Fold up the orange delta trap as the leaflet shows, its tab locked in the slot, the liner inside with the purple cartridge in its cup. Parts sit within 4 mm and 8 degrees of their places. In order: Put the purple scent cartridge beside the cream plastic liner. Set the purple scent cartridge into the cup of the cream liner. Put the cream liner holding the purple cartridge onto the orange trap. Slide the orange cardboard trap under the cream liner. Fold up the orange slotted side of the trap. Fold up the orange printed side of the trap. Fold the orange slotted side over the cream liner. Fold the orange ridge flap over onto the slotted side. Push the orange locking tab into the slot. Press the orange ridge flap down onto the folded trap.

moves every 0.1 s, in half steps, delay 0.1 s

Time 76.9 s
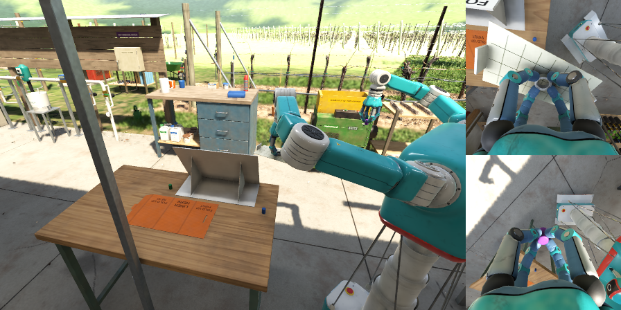C528 R678606536500600500482500402012t500487622i512500623m500513623r486500623e747574529 L546606454500600500582500558021t500517622i517500622m500482622r483500622e544565382

Ri486496492r515496492 Li489501495r511501495 B530455491
Rt500512494i486496492r515496492 Li489501495r511501495 B539455479
R499498503i486496492r515496492 Li489501495r511501495 B548454468
Rt500511494i486496492r515496492 L502498506i489501495r511501495 B555454459
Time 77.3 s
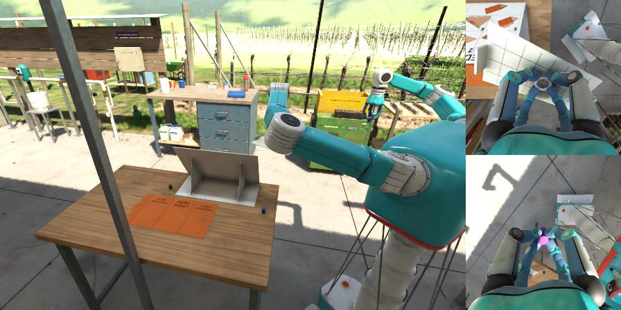C528 R683605546500600500473500404012t500487622i512500623m500513623r486500623e751574532 L545606477500600500587500549021t500517622i517500622m500482622r483500622e535565406

R502500504i485496492r515496492 Li489501495r511501495 B561453451
Ri486496492r515496492 Li489501495r511501495 B567452446
Ri486496492r515496492 Li489501495r511501495 B571450444
Ri486496492r515496492 L502498506i489502495r511502495 B571450443
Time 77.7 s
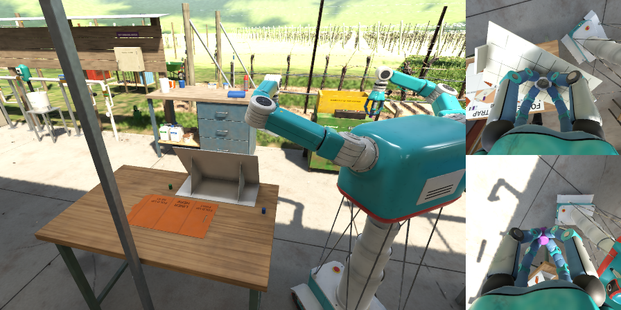C528 R696605566500600500454500411012t500487623i512500623m500513623r486500623e760574539 L547606525500600500595500532021t500517622i517500622m500482622r483500622e523565458

Ri486496492r515496492 Li489502495r511502495 B569449444
Ri486496492r515496492 Li489502495r511502495 B568447449
Ri486496492r515496492 Li489502495r511502495 B564446454
Ri486496492r515496492 Li489502495r511502495 B560444458
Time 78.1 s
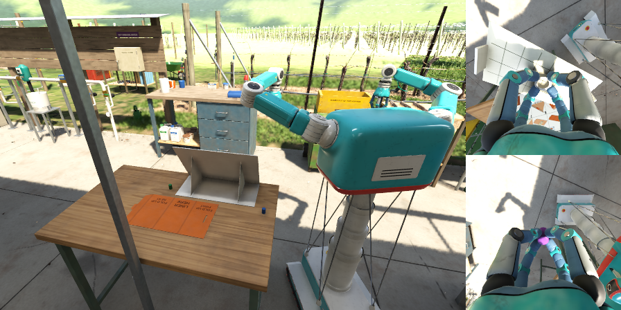C528 R715606585500600500435500424012t500487623i512500623m500513623r486500623e771574544 L560606580500600500600500509021t500517622i517500622m500482622r483500622e522565520

Ri486496492r515496492 Li489502495r511502495 B553443465
Ri486496492r515496492 L500496496i489502495r511502495 B544442475
R500496496i486496492r515496492 Li489502495r511502495 B534441486
Ri486496492r515496492 L498494490502500499500i489502495r511502495 B524440497
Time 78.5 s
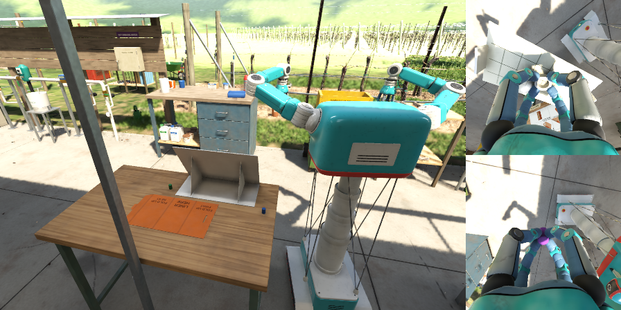C528 R732606599500600499423499437012t500487623i512500623m500513623r486500623e780574548 L579606621500600499600500491021t500517622i517500622m500482622r483500622e530565567

Ri486496492r515496492 Li489502495r511502495 B514439508
R498496494i486496492r515496492 Li489502495r511502495
Ri486496492r515496492 L498496494i489502495r511502495 B500437525
R494496496i486496492r515496492 Li489502495r511502495 B502438521
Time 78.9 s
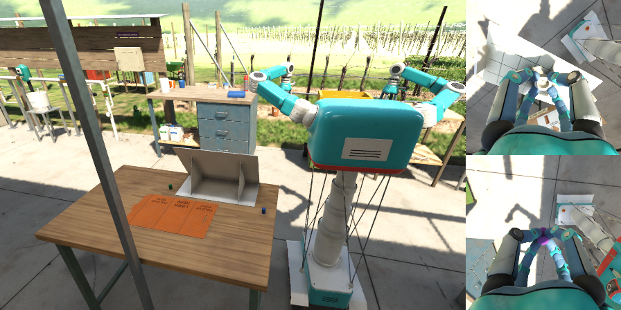C528 R737606605500600499420499439012t500487623i512500623m500513623r486500623e783574552 L584606632500600500599500488021t500517622i517500622m500482622r483500622e533565580

R503496501i486496492r515496492 Li489502495r511502495 B506439521
Ri486496492r514496492 Li489502495r511502495 B510440534
Ri486496492r514496492 L498500501i489502495r511502495 B515440545
R496494495i486496492r514496492 Li489502495r511502495 B518441553
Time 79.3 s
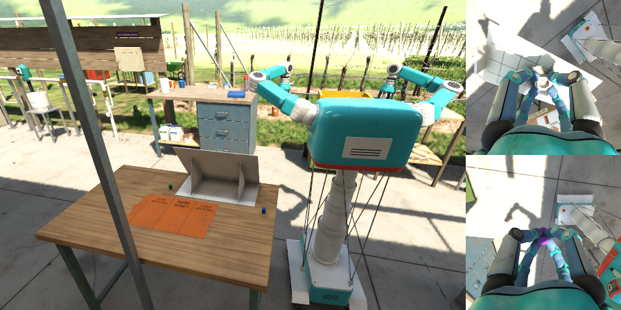C528 R736606610500600499421500439012t500487623i512500623m500513623r486500623e783574558 L584606635500600500599500489021t500517622i517500622m500482622r483500622e533565583

Ri486496493r515496493 L498496494i489502495r511502495 B522443558
Ri486496493r515496493 Li489502495r511502495 B525445562
R499500503i486496493r515496493 Li489502495r511502495 B529447567
Ri486496492r515496492 L498498501500498500500i489502495r511502495 B533450572
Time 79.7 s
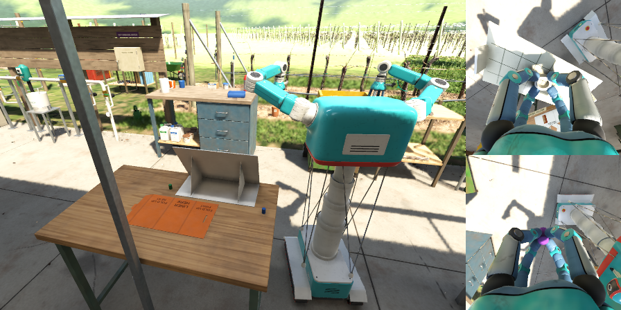C528 R729605626500600500426500432012t500487623i512500623m500513623r486500623e780574579 L575606639500600500600500497021t500517622i517500622m500482622r483500622e529565584

R498498501500498500500i486496492r515496492 Li489502495r511502495 B537453575
Ri486496492r515496492 Li489502495r511502495 B540456579
Ri486496492r515496492 L498500501i489502495r511502495 B544459583
R498498501i486496492r515496492 Li489502495r511502495 B547462586
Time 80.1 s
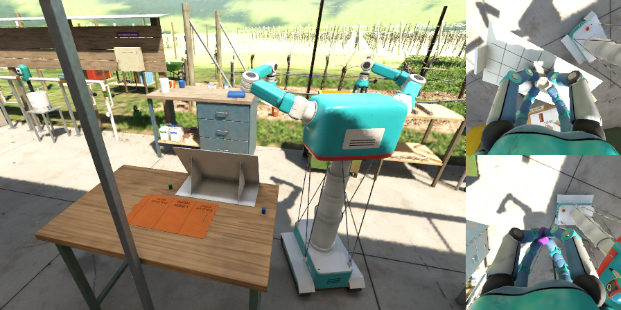C528 R715605653500600500437500422012t500487623i512500623m500513623r486500623e771574613 L560606644500600500599500511021t500517622i517500622m500482622r483500622e522565583

Ri486496493r515496492 Li489502495r511502495 B550465588
R498498501i486496493r515496492 Li489502495r511502495 B553469591
Ri486496493r515496492 L498498501i489502495r511502495 B556473594
Ri486496492r515496492 L497498499i489502495r511502495 B560477598
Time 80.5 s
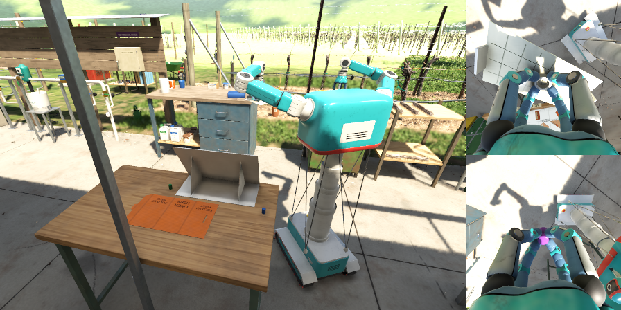C528 R691605683500600500452500412012t500487623i512500623m500513623r486500623e754574654 L540606647500600500596500529021t500517622i517500622m500482622r483500622e514565581

Ri486496492r515496492 Li489502495r511502495 B563481601
Ri486496492r515496492 Li489502495r511502495 B565485602
R499498498i486496493r515496492 Li489502495r511502495 B568489603
Ri486496493r515496492 Li489502495m500514492r511502495 B569493606
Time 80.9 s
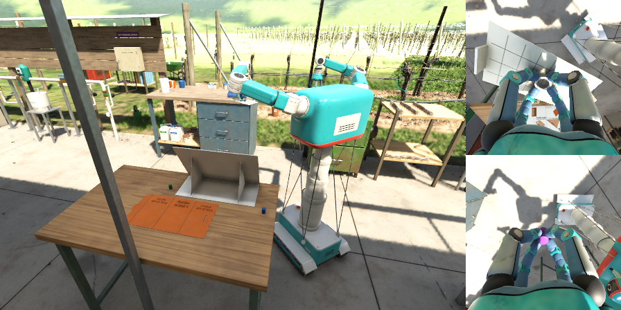C528 R656605714500600500471500404012t500487623i512500623m500513623r486500623e723574699 L516606648500600500588500548021t500517622i517500622m500482622r483500622e504565577

R497498499i486496493r515496492 L497498499i489502495r511502495 B572498608
Ri486496492m500484490r515496492 Li489502495r511502495 B575503608
R496498500i486496492r515496492 L496500500i489502495m500514493r511502495 B576507607
Ri486496492r515496492 Li489502495r511502495 B578510600
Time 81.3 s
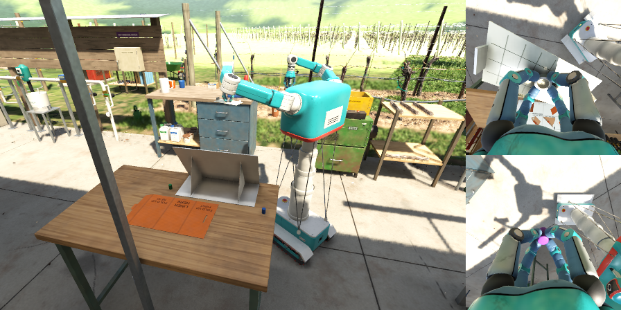C528 R608605739500600500496500400012t500487623i512500623m500513623r486500623e677574741 L489606640500600500573500568021t500517622i517500622m500483621r483500622e496565569

Ri486496493r515496492 Li489502495r511502495 B578513588
Ri486496493r515496492 Li489502495r511502495 B578515575
Ri486496493r515496492 Li489502495r511502495 B578516562
Ri486496493r515496492 L500498500i489502495r511502495 B578518556
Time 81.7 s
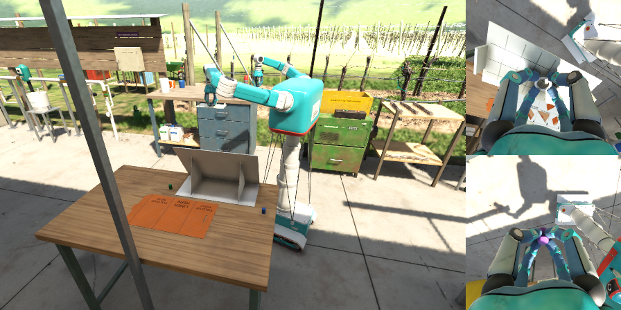C528 R544606750500600500527500404012t500487623i512500623m500513623r486500623e609575774 L462606619500600500548500588021t500517622i517500622m500483621r483500622e491565553

Ri486496493r515496492 Li489502495r511502495 B576519558
Ri486496493r515496492 Li489502495r511502495 B574521559
Ri486496492r515496492 Li489502495r511502495 B573523557
R502498499i486496492r515496492 L499498498i489502495r511502495 B570525554
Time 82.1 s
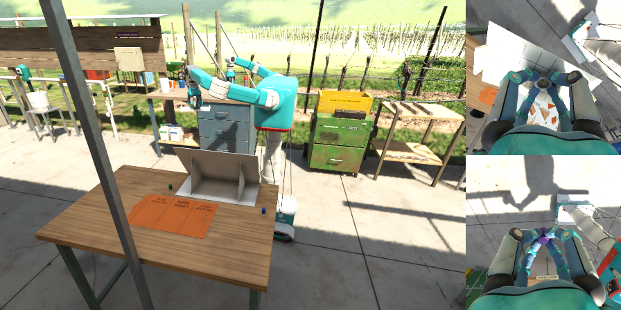C528 R487606749500600500549500413012t500487623i512500623m500513623r486500623e545574787 L439606602500600500526500597021t500517622i517500622m500483621r483500622e483565545

Ri486496492r515496492 Li489502495r511502495 B570527553
R499498498i486496493r515496492 Li489502495r511502495 B567528552
Ri486496493m500484491r515496492 Li489502495r511502495 B566530550
Ri486496493r515496492 Li489502495m500513494r511502495 B565532548
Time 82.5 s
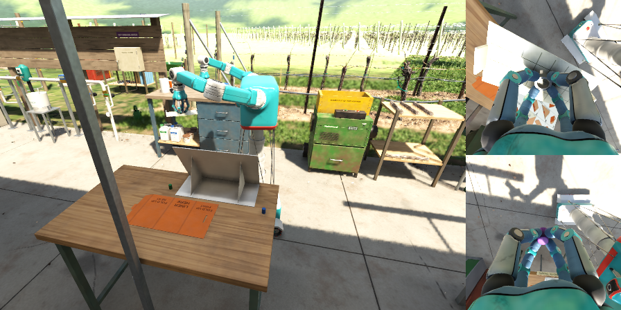C528 R436606735500600500568500426012t500487623i512500623m500513623r486500623e484575786 L422606581500600500503500600021t500517622i517500622m500483621r483500622e478565535

Ri486496492r515496492 Li489502495r511502495 B564533545
Ri486496492r515496492 Li489502495r511502495 B563535542
Ri486496492r515496492 Li489502495r511502495 B561536539
Ri486496493r515496492 Li489502495r511503495 B560537536
